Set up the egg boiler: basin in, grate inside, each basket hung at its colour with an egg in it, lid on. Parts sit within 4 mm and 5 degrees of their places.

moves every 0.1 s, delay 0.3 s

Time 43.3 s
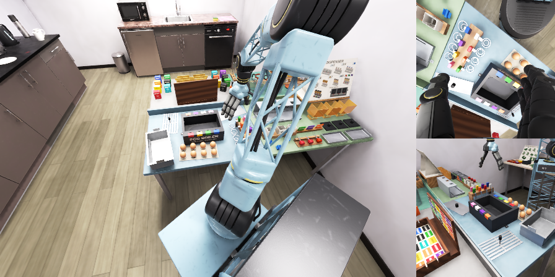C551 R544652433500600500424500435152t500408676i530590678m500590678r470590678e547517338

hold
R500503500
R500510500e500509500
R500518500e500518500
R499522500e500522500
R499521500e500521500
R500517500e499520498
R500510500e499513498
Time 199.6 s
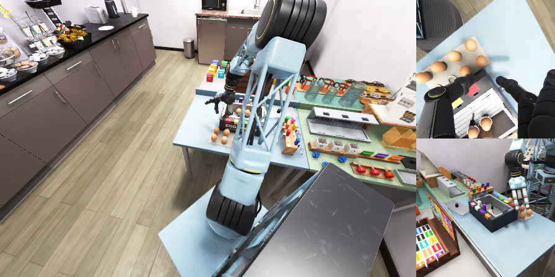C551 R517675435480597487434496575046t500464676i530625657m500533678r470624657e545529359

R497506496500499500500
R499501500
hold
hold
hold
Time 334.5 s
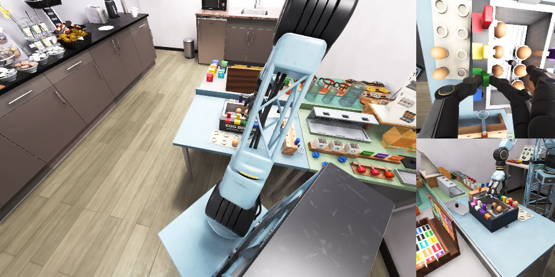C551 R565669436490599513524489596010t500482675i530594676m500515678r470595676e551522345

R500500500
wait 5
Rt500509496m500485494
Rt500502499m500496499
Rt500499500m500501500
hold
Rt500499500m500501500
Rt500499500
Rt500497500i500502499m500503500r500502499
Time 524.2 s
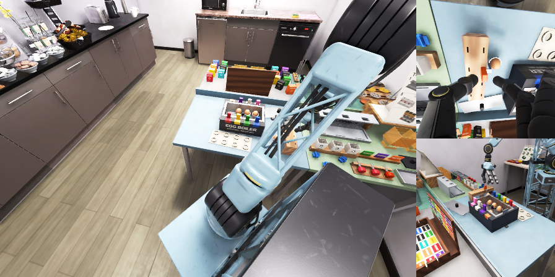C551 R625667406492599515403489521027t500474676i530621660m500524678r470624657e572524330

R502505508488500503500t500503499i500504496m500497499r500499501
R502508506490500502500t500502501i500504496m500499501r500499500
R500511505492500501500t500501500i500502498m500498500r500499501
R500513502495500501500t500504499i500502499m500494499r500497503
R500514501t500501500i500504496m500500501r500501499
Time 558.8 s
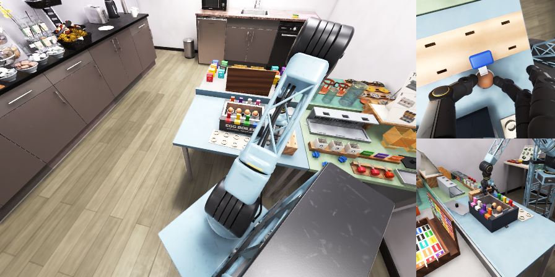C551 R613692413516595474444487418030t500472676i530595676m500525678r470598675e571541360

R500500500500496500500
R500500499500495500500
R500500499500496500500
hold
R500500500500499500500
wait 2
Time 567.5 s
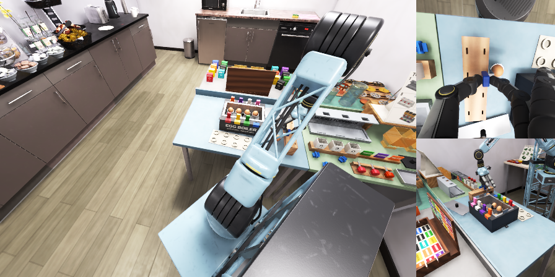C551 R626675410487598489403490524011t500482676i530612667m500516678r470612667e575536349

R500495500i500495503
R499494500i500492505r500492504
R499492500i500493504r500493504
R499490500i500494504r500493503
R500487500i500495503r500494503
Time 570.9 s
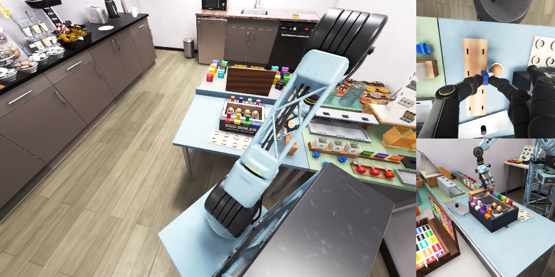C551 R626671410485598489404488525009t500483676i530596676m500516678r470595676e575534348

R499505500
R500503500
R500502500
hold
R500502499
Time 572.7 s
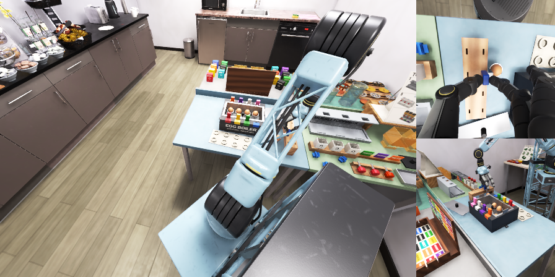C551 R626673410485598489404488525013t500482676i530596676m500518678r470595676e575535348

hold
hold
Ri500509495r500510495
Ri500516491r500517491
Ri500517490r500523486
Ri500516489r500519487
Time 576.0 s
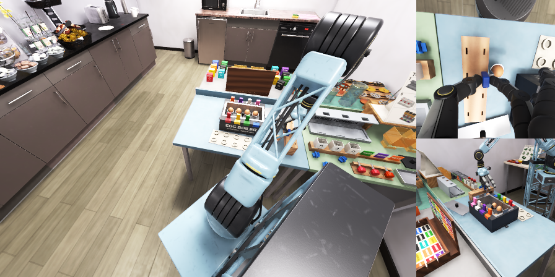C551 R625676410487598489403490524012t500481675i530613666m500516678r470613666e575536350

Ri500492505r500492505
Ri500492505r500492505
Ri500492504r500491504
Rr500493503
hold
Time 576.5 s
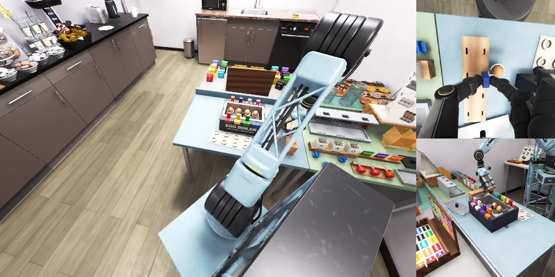C551 R626676410487598489403490524010t500482675i530602673m500515678r470603672e575536350

R500498500i500497501r500498501
R500495500
R499492500
R499491500
R499491500
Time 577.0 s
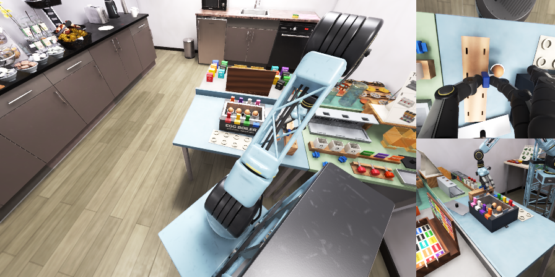C551 R626675410487598489403490524010t500482675i530595676m500515678r470596676e575536349

R500491500
R500489500
R500487500
R500486500
R500487500
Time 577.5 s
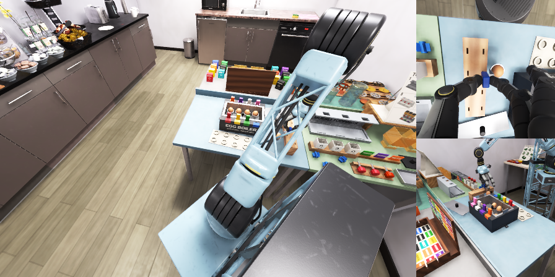C551 R625671410487598489403490524010t500482675i530595676m500515678r470595676e574533348

R499490500
R500495500
R500498500
hold
hold
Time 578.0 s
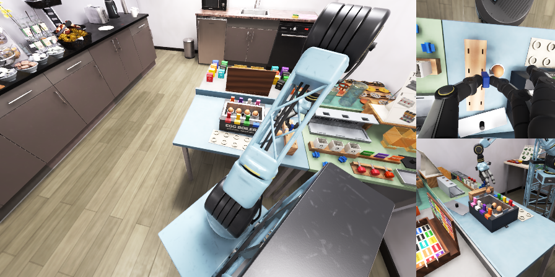C551 R625665410487599489403490524010t500482675i530595676m500515678r470595676e572531346

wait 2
R496493502500502500500
R491485504500506500500
R486476507500509500500
R482470509500513500500
R476463513500518500500
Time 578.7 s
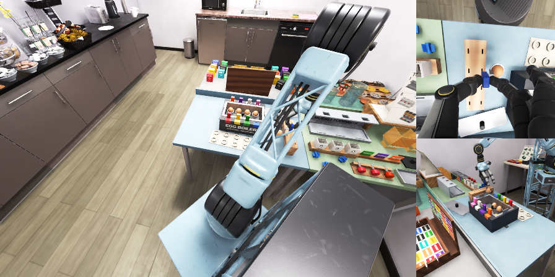C551 R624663411486598489404490526010t500482675i530595676m500515678r470595676e570530345

R470458516500523501500
R467461518500529501500
R466471518500533500500
R468484516500535500500
R469493515501536501500
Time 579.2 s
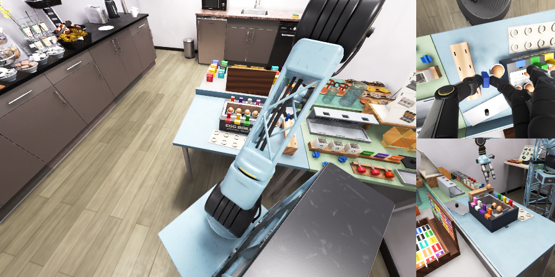C551 R612645418484599494418490556010t500482675i530595676m500515678r470595676e558522341

R472499514501537501500
R472500514501536500500
R470503515500536500500
R470509516500535500500
R471524515500528500500
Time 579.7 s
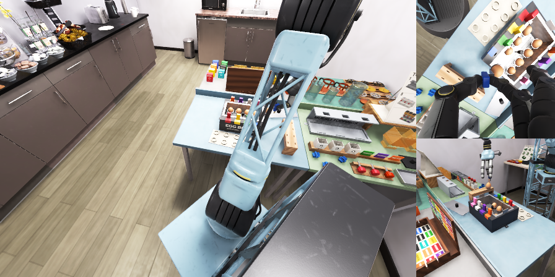C551 R595639426484599506471489595010t500482675i530595676m500515678r470595676e546517338

R475536513501520500500e495505512
R485540507501511500500e503507514
R495536501501504500500e507508514
R499528498
R500520498
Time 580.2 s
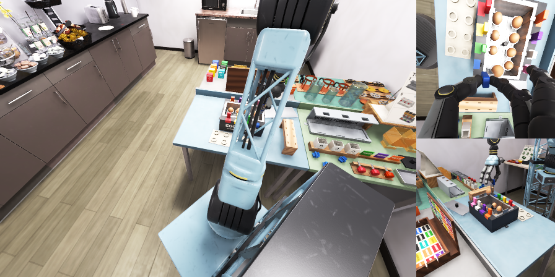C551 R580653434490599513522490597010t500482675i530595676m500515678r470595676e540518343

R500509499
R500502499500500500500
hold
hold
hold
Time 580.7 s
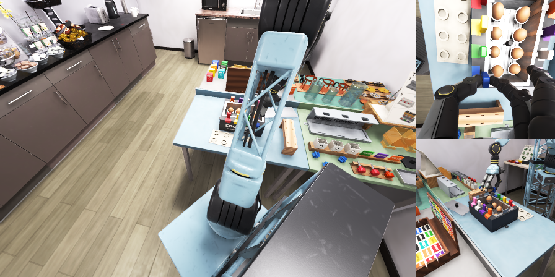C551 R580662434490599514523489597010t500482675i530595676m500515678r470595676e542521346

R502498500499500502500
R504497501498500505500
R508496502498500509500
R510494503497501511500
R512493503496501513500
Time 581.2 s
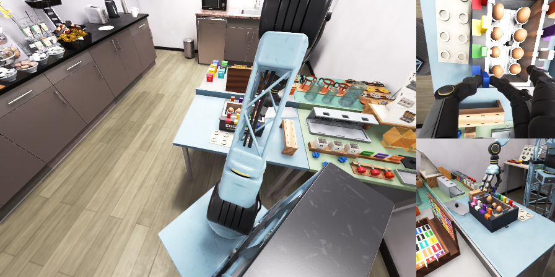C551 R581661434487598512523491597010t500482675i530595676m500515678r470595676e544522347

R512493504496500514500
R512493503497500514500
R510494502497500512500
R507496502498499509500
R505497501499499506500
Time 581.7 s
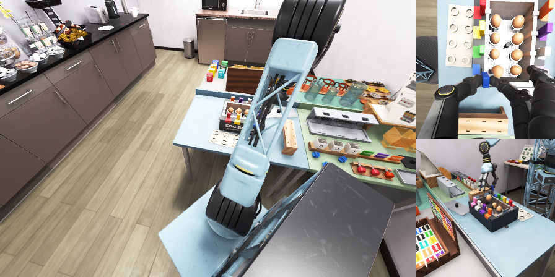C551 R586658435464593506525503597010t500482675i530595676m500515678r470595676e556528352

R502498500500500504500
hold
hold
R500500500500500499500
R498500499500500497500
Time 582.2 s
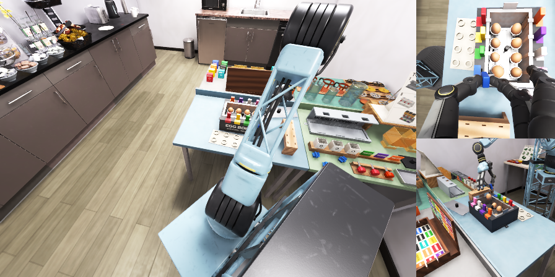C551 R588656436455589504523508597010t500482675i530595676m500515678r470595676e561532355

R496500499501500495500
R493500498502500493500
R491500497503500490500
R490500497504500489500
R491500497503500490500
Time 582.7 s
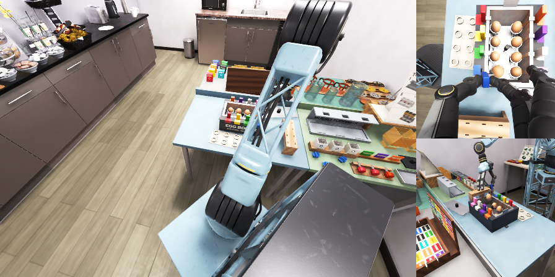C551 R587657435461592505524505597010t500482675i530595676m500515678r470595676e558530353

R494501498502500492500
R495501499502500494500
hold
hold
hold
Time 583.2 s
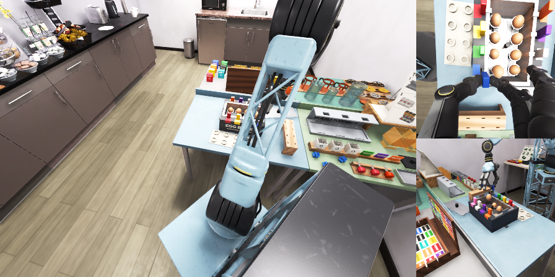C551 R583657434477597510524496597010t500482675i530595676m500515678r470595676e549523348

hold
hold
hold
R499501500500500499500
R498502499501500497500
R497503499501500497500
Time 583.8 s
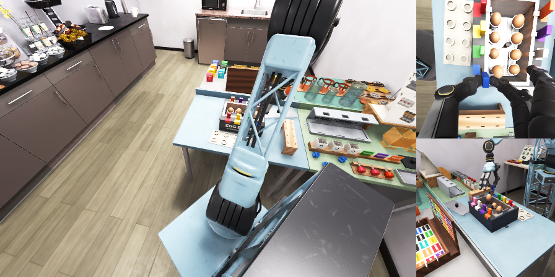C551 R583657434477597510524496597010t500482675i530595676m500515678r470595676e548523348

R497503499501500497500
R498503500501500497500
R497502499501500497500
R497502499501500497500
R497503499501500496500
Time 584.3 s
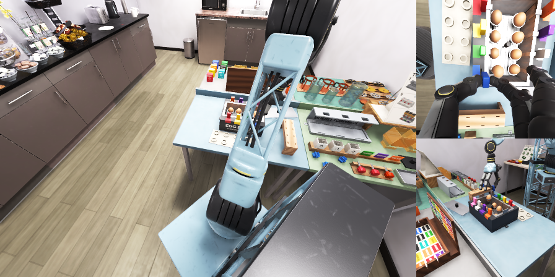C551 R582659434481598511524493597010t500482675i530595676m500515678r470595676e546522347

R498503499501500496500
R497503499500500497500
R497503500500500497500
R497503500501500497500
hold
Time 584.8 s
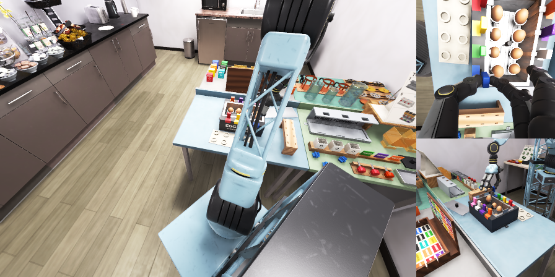C551 R581661434487598513523490597010t500482675i530595676m500515678r470595676e543521347

hold
hold
hold
hold
hold
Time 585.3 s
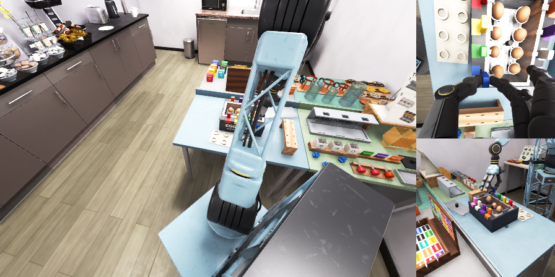C551 R580662434490599514523489597010t500482675i530595676m500515678r470595676e542521346

R499503498499500501500
R499505497498500501500
R500506498
R500505499
R500503499
hold
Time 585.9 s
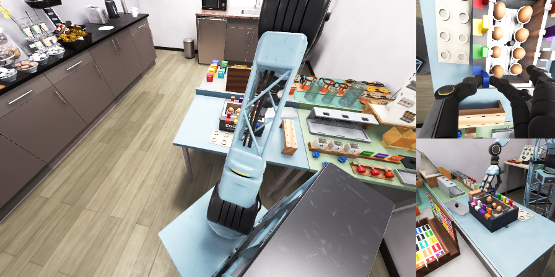C551 R580664433489599512523491597010t500482675i530595676m500515678r470595676e542521348

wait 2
R499501500
R499503500
R500504500
R501504500
R500504500
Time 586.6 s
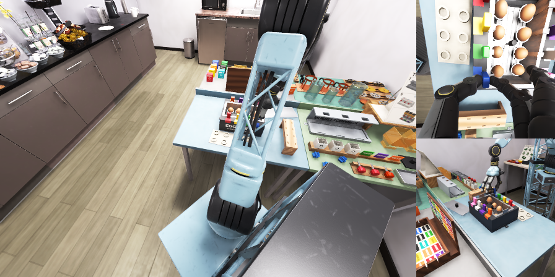C551 R580665433489599512523491597010t500482675i530595676m500515678r470595676e543522348

R500504499t500513494m500480491
R500504499
R500504500
R500505500
R500504500
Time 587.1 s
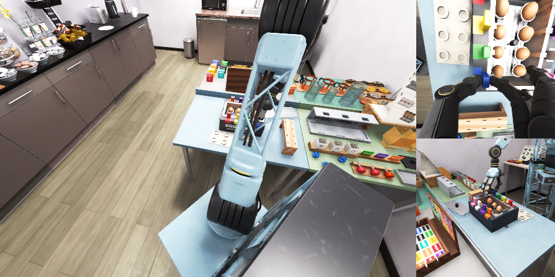C551 R580667433489599512523491597010t500482675i530595676m500515678r470595676e543523349

R500504500
R500504500
R500503500
R500502500
hold
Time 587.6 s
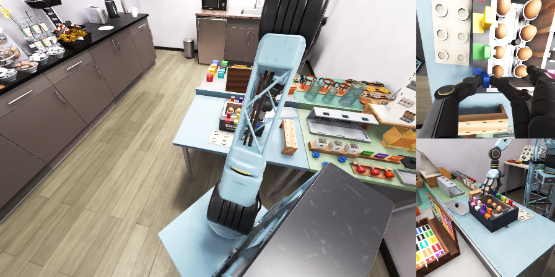C551 R580670433489599512523491597010t500482675i530595676m500515678r470595676e544524351

R500502500
hold
R500499500
hold
R500500500
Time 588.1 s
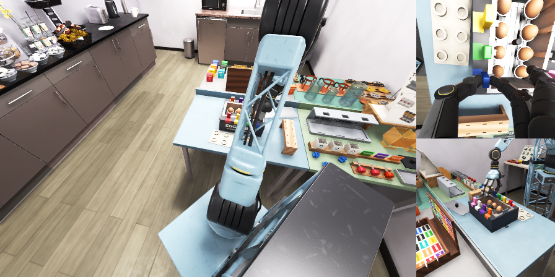C551 R580671433489599512523491597009t500482675i530595676m500515677r470595676e544524351

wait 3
Rt500510496m500485494
Rt500503499m500495498
Rt500499500m500501500
hold
Rt500499500
Rt500499500m500500499
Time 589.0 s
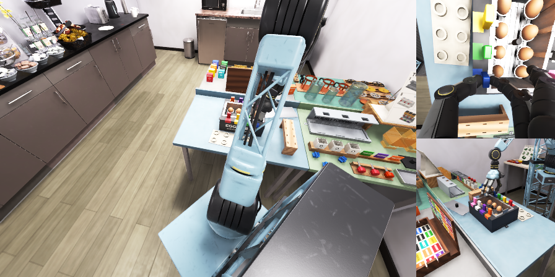C551 R580671433489599512523491597013t500481675i530595676m500517678r470595676e544524351

Rt500498500m500501500
hold
Rm500501500
hold
Rt500501500i500506497m500501500r500505497
Rt500499500i500517491m500502500r500515492
Ri500520489r500517491
R500499500i500519488r500521487
R500492500i500514489r500516489
R500483500499500500500i500510492r500511491
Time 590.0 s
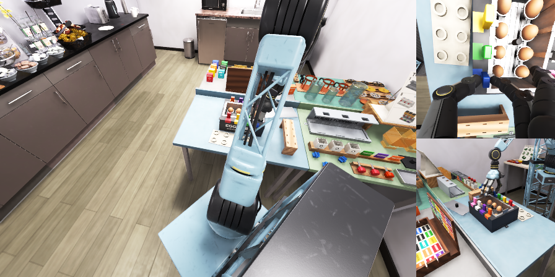C551 R580671433489599512523491597018t500478675i530611667m500520678r470610668e544524351

R499474499497500497500r500506495e494491488
R498471500495500494500t500499501i500504497r500503497e494490486
R498474500495500492500e493492489
R499481501495500492500e494496494
R500490501496500495500r500503497
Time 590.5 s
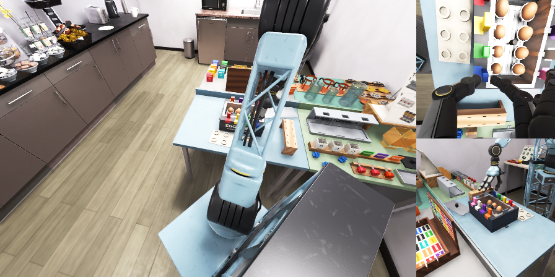C551 R580661433494599508523493597019t500478675i530624658m500520678r470622659e542521346

hold
Rr500504496
hold
hold
R502500510501499502500
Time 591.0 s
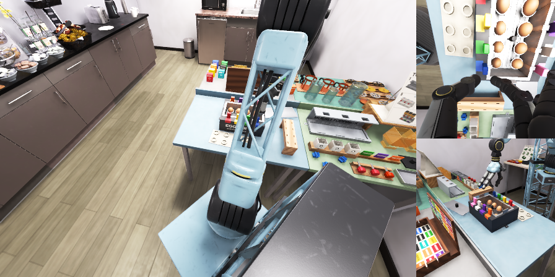C551 R580656433501600503522497597020t500477676i530625657m500520678r470622659e540519345

R505500522501499505500
R509500537502500508500
R512501547502501511500
R513501555503500513500
R515502559504500513500
R514504557504500513500
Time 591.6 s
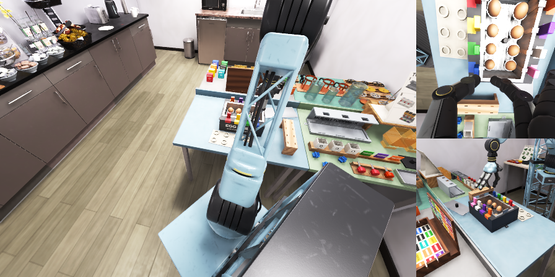C551 R582656445493600505522497597020t500477676i530625657m500520678r470622659e548527354

R512508552504500512500
R509511539503500509500
R506512524502501505500
R502507511502501502500
R500503503
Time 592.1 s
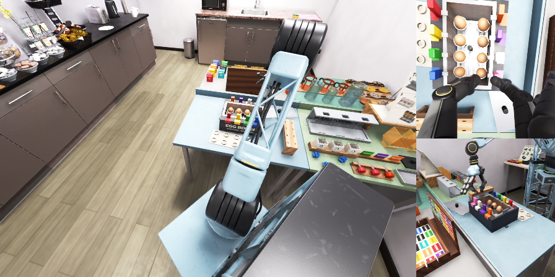C551 R588658474471595509523498597020t500477676i530625657m500520678r470622659e564549372

hold
hold
hold
R496496501500494500500
R491492502500487500500
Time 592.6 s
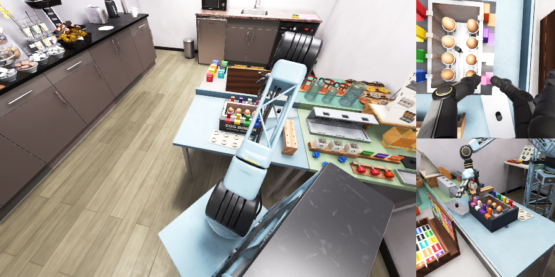C551 R589661478468594511523497597020t500477676i530625657m500520678r470622659e566552374

R487492504500479499500
R485495504500472498500
R483498505501468497500
R481499505501465498500
R482499504501464498500
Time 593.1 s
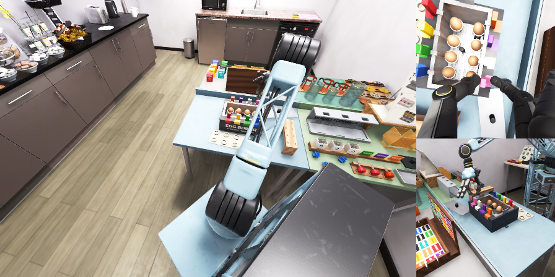C551 R585658479467594504500496600020t500477676i530625657m500520678r470622659e566555377

R483500505501464498500
R482500504502464498500
R481500504502464499500
R482500504502464499500
R481500505502464499500
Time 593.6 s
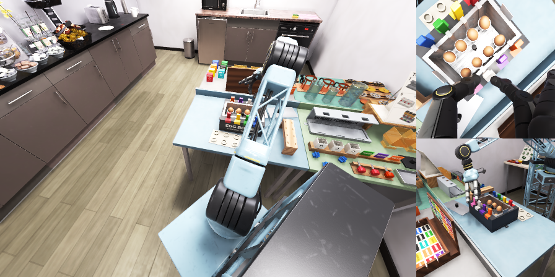C551 R576658481474596486438495578020t500477676i530625657m500520678r470622659e561562384

R482499504503464499500
R482500503503464500500
R482500503502465500500
R481500504502465501500
R481499504502464501500
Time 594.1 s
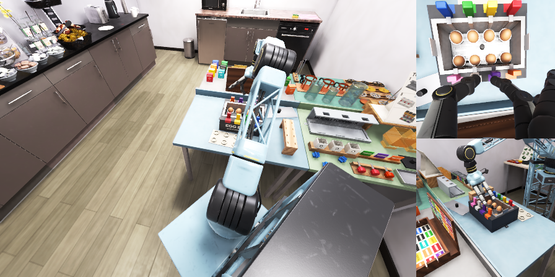C551 R567658483488597478402493521020t500477676i530625657m500520678r470622659e555564388

R483499503502464501500
R482500503502464501500e497495498
R482500503502464502500e498494497
R483500503502464502500e497493497
R482500503501465502500
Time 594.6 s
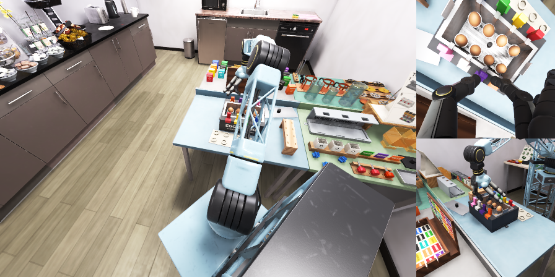C551 R556658485503598479415491449020t500477676i530625657m500520678r470622659e551562388

R481504503500467502500
R483507503500470502500
R485510503500477502500
R489510502501485502500
R494507501500493501500
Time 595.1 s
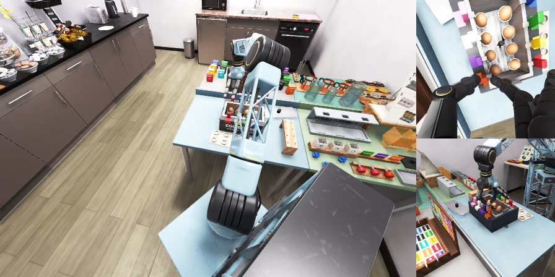C551 R547660487511598485463490408020t500477676i530625657m500520678r470622659e549560387

R498502500
hold
hold
hold
hold
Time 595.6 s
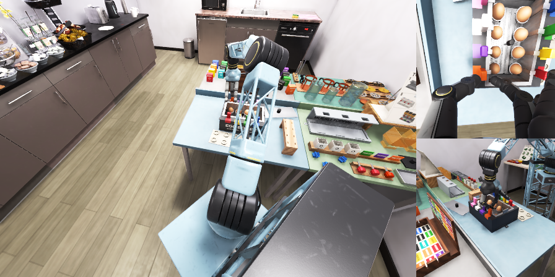C551 R544662488511598486476489403020t500477676i530625657m500520678r470622659e549561387

hold
R501505500
R503510501
R503513501
R501512501501499500500
R500511500
R500510500500500500500
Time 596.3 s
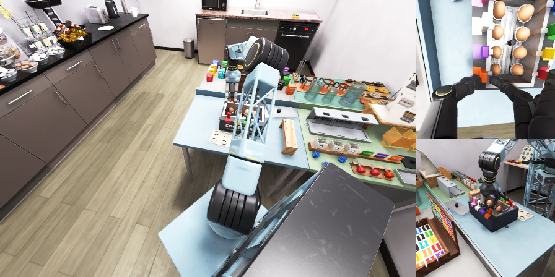C551 R545666488511598486476489404020t500477676i530625657m500520678r470622659e549562388

R500506500
hold
hold
hold
hold
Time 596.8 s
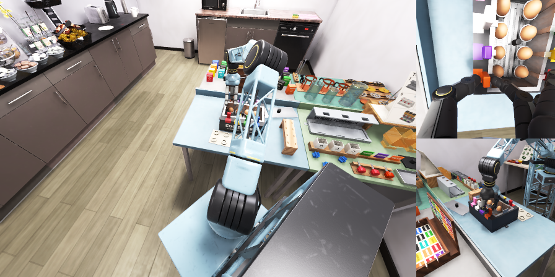C551 R545670488511598487477489403020t500477676i530625657m500520678r470622659e550564389

Rt500504500m500497501r500503497
Rt500506500m500496501
Rm500495500
Rt500506500m500494500r500503497
Rt500501500m500497499
Rt500503498i500497503m500494497r500501499
